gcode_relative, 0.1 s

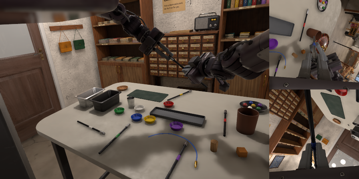R 541 -30 239, 53 81 -26, -74 30 -60, 8. L 527 43 294, 22 -73 -64, 34 -56 75, 11. Base. Camera -80 -321 422, 67 65 -36, 66 -74 -9

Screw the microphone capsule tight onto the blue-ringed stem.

T1 G91 G1 X0.0 Y0.0 Z0.0 A0.0 B0.0 C0.0 S0.3
T2 G91 G1 X-0.5 Y-0.1 Z0.3 A3.4 B-8.9 C-8.1 S7.4
